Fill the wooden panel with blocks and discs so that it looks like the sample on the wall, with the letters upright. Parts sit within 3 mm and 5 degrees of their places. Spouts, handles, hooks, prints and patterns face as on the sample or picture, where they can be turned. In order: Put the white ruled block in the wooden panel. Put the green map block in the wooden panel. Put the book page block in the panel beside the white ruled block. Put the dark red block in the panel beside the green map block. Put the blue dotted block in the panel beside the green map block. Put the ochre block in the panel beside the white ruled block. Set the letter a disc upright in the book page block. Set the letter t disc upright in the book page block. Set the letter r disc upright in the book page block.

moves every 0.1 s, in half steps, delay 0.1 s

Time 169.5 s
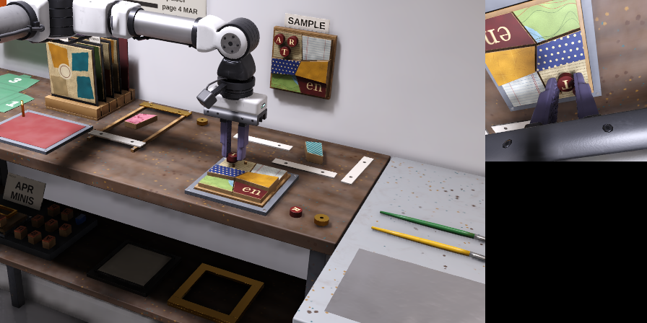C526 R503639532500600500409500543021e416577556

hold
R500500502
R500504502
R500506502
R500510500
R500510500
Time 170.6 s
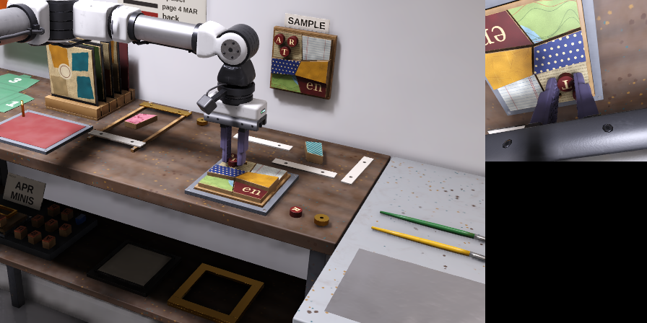C526 R503642533500600500409500542021e415578556

hold
hold
hold
R500500500500500500510
R500500500500500500506
hold
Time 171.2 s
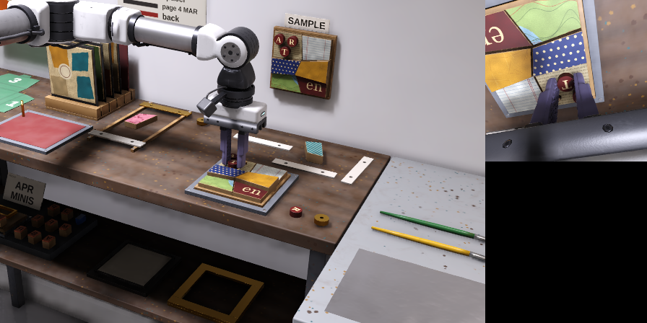C526 R503643533500600500409500542021e415579556

hold
R500494500
R502482498
R513470483500496500511
R531462459500490500500
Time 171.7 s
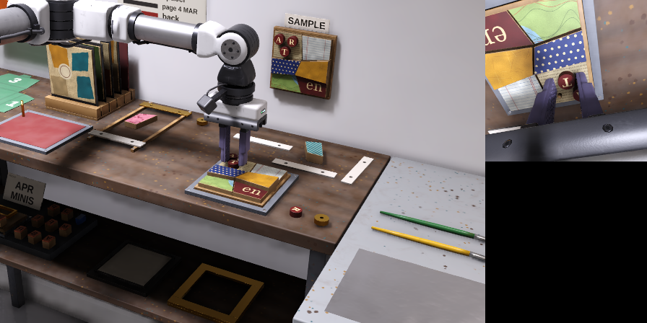C526 R503641533500600500409500542027e415578556

R554468431500484500500
R574482408500480500500
R586496394500476500500e600506440
R589500389500474500500
R580510399498476500500
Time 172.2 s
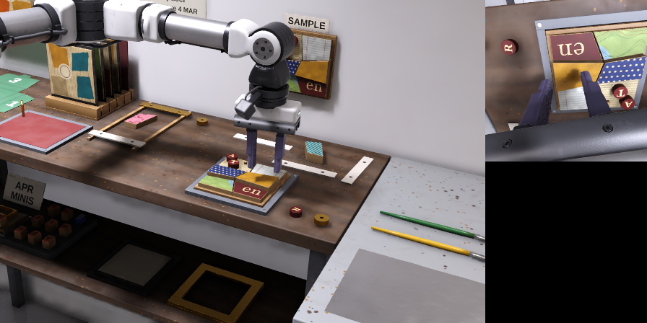C526 R519636513500600500404500527038e432576547

R564522418500482500500
R541534447500488500500
R522532475500494498500
R507522495
R500512500
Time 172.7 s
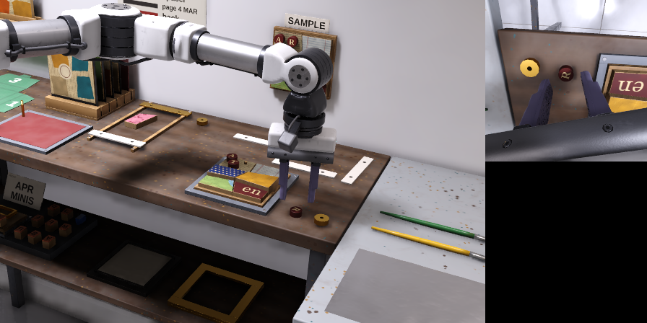C526 R531642498500600500401500515038e448578534

hold
hold
hold
R500506502
R500516502500498500500
R500524502
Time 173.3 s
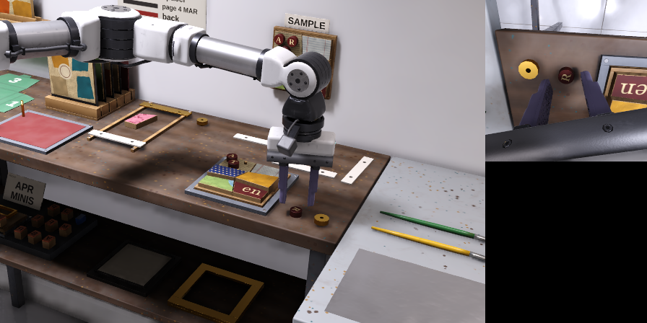C526 R531644498500600500401500515038e448579534

R500526500500500500462
R500520500
R500514500
hold
hold
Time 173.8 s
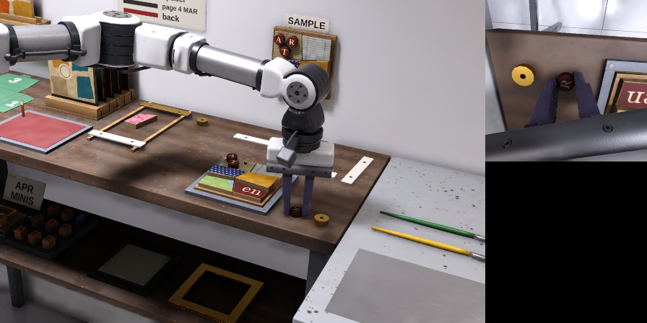C526 R531649498500600500401500515021e448582533

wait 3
R500490498
R498476500500498500500
R495452507500490500500
R491440516500480500500
R482448534500456500500
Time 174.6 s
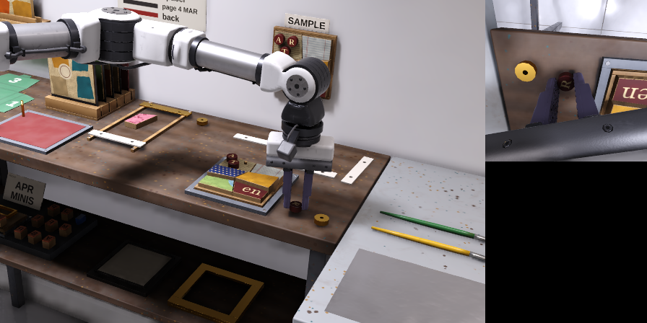C526 R531644499500600500401500513020e448580534

R473472548498434502500
R465490562498420502500
R463498564498414502500
R462500566500412500500e454508537
R462502566500412500500
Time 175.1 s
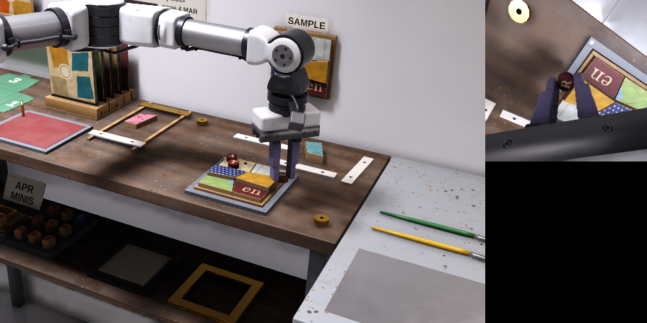C526 R524637510500600500409500459020e439576542

R464502566500412500500
R463500564498412502500
R463500564498412502500
R463500564498414502500
R466500557500424500500
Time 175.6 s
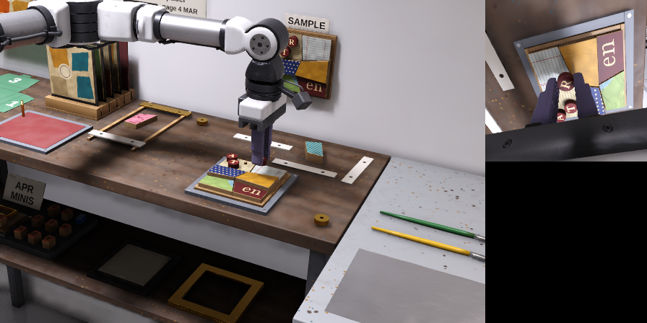C526 R515637527500600500463500407020e427577550

R473502548500438500500
R483510530500460500500
R492516514500480502500
Re498516498
R500504500
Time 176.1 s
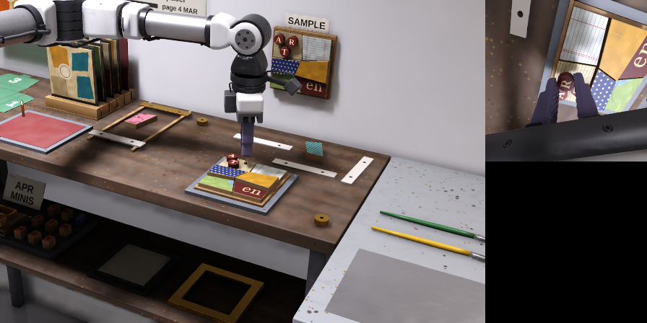C526 R509639537500600500508500400020e420578554

hold
hold
hold
R500502500
R498504500
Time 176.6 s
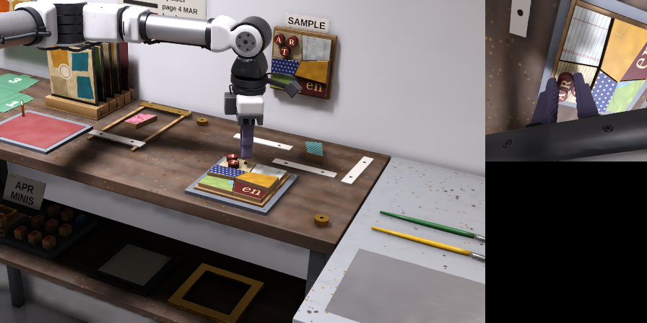C526 R509639536500600500508500400020e420580553

R498508500
R500510500
R500512500
R500512500
R500510500500500498500
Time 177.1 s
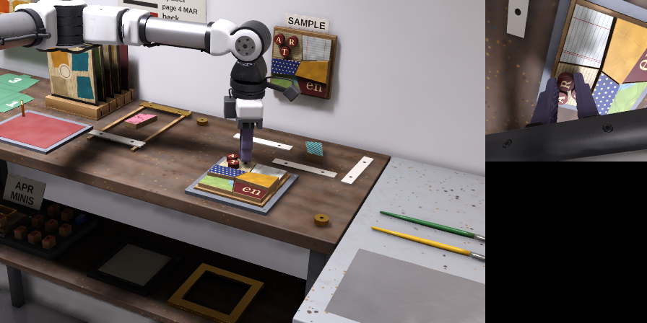C526 R509642537500600500508500400020e420581553

R500508500
R500508500
R500506500
R500504500
hold
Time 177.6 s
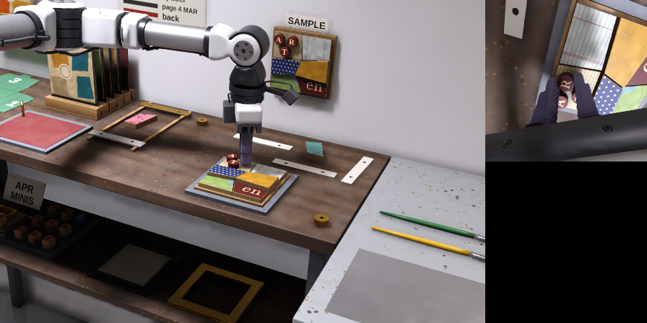C526 R508643537501600500508500400020e419582554

hold
R500502500500500500510
R500502500500500500506
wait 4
R500496500
R500488500
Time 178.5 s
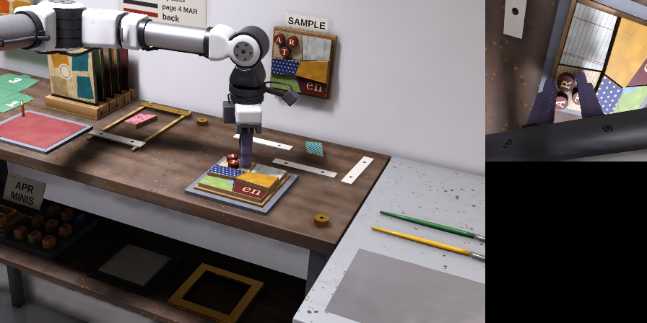C526 R508644537500600500508500400026e419582554

R503470495
R508446490
R519426474500500500540
R536416452500500502540
R544414441500500502540
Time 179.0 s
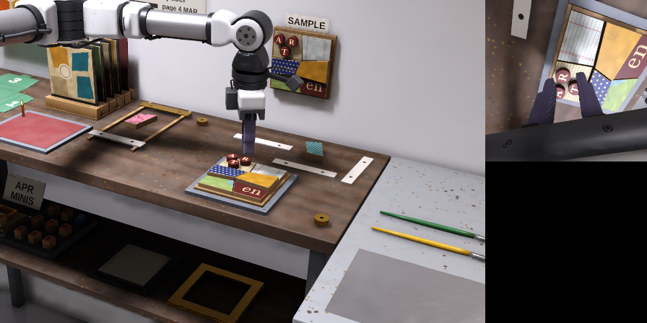C526 R510634535501600500508500400026e421577553

R538418444500500500540
R525434463500500500540
R513458483500500500540
R503480495498500500533
hold
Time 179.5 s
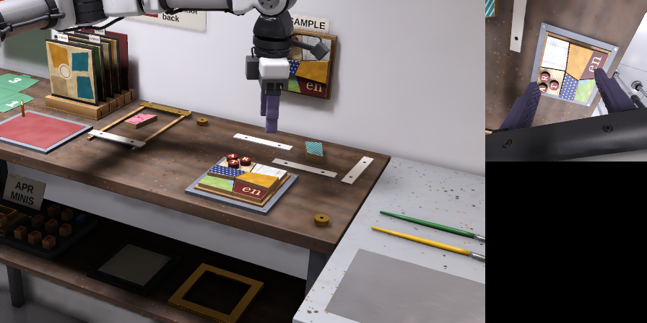C526 R518616524500600501508501400077e432567547

R500498502500500500500
hold
hold
hold
hold
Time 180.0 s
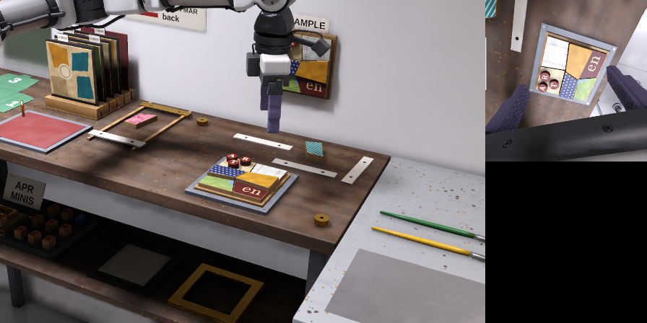C526 R518615524500600500508500400099e432567547

hold
hold
hold
hold
hold
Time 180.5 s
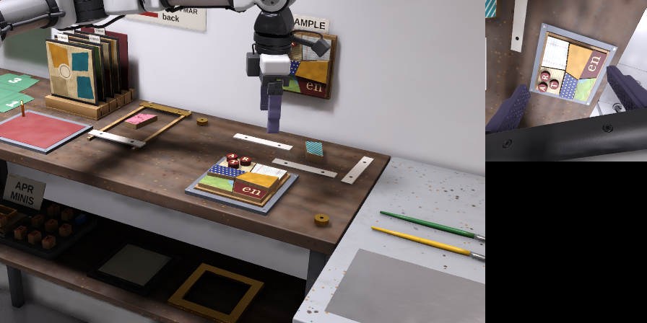C526 R518615524500600500508500400099e432567547

hold
hold
hold
hold
hold
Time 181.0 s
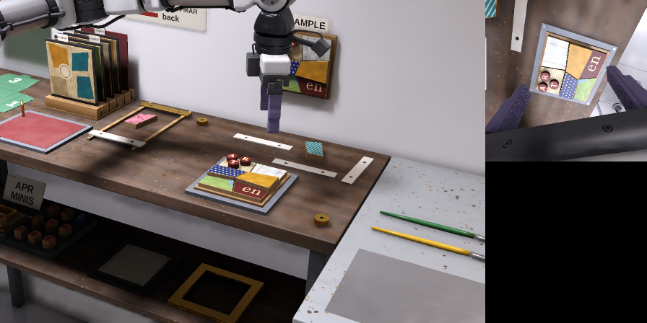C526 R518615524500600500508500400099e432567547

done
